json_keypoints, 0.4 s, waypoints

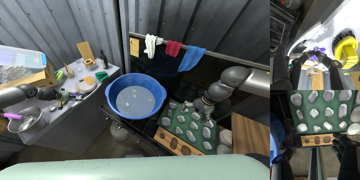R 367 -378 982, 0 -1 -100, -59 -81 1, 99, tips 0 -59 145, 23 58 147, 0 58 147, -23 58 147. L 576 498 907, 50 -1 -86, 3 100 1, 0, tips 0 9 146, 23 -82 143, 0 -6 148, -23 -82 143. Base. Head -2 50. Camera 131 -2 1517, 64 -2 -77, -3 -100 0
{"right": {"points": [366.9, -377.1, 1102.0, 401.6, -329.7, 981.6, 331.8, -426.2, 982.3], "thumb": [0.0, -59.0, 145.5], "index": [23.0, 57.9, 146.9], "middle": [0.0, 57.9, 146.9], "ring": [-23.0, 57.9, 146.9]}, "left": {"points": [515.0, 499.2, 1011.0, 575.9, 508.1, 907.5, 575.3, 488.1, 907.4], "thumb": [0.0, 9.2, 145.6], "index": [23.0, -82.2, 143.0], "middle": [0.0, -6.4, 147.7], "ring": [-23.0, -82.2, 143.1]}, "base": [0.0, 0.0, 0.000], "head": [-0.033, 0.874]}

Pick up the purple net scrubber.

{"right": {"points": [366.8, -377.3, 1101.9, 401.7, -329.6, 981.6, 331.8, -426.3, 982.2], "thumb": [0.0, -59.1, 145.4], "index": [23.0, 58.0, 146.9], "middle": [0.0, 58.0, 146.9], "ring": [-23.0, 58.0, 146.9]}, "left": {"points": [504.5, 500.0, 1067.1, 565.2, 508.9, 963.5, 564.7, 488.9, 963.4], "thumb": [0.0, -22.3, 125.1], "index": [23.0, -77.2, 145.0], "middle": [0.0, 38.7, 112.2], "ring": [-23.0, -77.2, 145.1]}}
